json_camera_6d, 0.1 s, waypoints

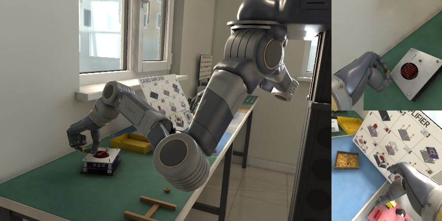R 194 4 1431, -7 100 6, -100 -7 3, 96, tips 15 -12 123, 21 106 124, 4 106 126, -12 107 121, -28 104 102. L -252 133 855, -12 97 23, 91 20 -35, 3, tips 18 -33 106, 18 -58 108, 6 -45 63, -10 -42 56, -22 -42 51. Base. Camera 386, 5 -98 -21
{"right": {"position": [0.194, 0.004, 1.431], "rotation": [-0.030, 0.055, -0.998, -0.997, -0.067, 0.026], "gripper": 0.096, "thumb": [0.015, -0.012, 0.123], "index": [0.021, 0.106, 0.124], "middle": [0.004, 0.106, 0.126], "ring": [-0.012, 0.107, 0.121], "little": [-0.028, 0.104, 0.102]}, "left": {"position": [-0.252, 0.133, 0.855], "rotation": [0.386, -0.162, 0.908, 0.914, 0.200, -0.353], "gripper": 0.003, "thumb": [0.018, -0.033, 0.106], "index": [0.018, -0.058, 0.108], "middle": [0.006, -0.045, 0.063], "ring": [-0.010, -0.042, 0.056], "little": [-0.022, -0.042, 0.051]}, "base": [0.000, 0.000, 0.000]}

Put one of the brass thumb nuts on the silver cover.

{"right": {"position": [0.194, 0.004, 1.431], "rotation": [-0.038, 0.053, -0.998, -0.997, -0.067, 0.034], "gripper": 0.096, "thumb": [0.015, -0.012, 0.123], "index": [0.021, 0.105, 0.124], "middle": [0.004, 0.106, 0.126], "ring": [-0.012, 0.107, 0.121], "little": [-0.028, 0.104, 0.102]}, "left": {"position": [-0.252, 0.139, 0.856], "rotation": [0.380, -0.172, 0.909, 0.914, 0.218, -0.341], "gripper": 0.000, "thumb": [0.018, -0.038, 0.104], "index": [0.020, -0.052, 0.105], "middle": [0.006, -0.044, 0.063], "ring": [-0.010, -0.041, 0.057], "little": [-0.022, -0.042, 0.051]}, "base": [0.000, 0.000, 0.000]}
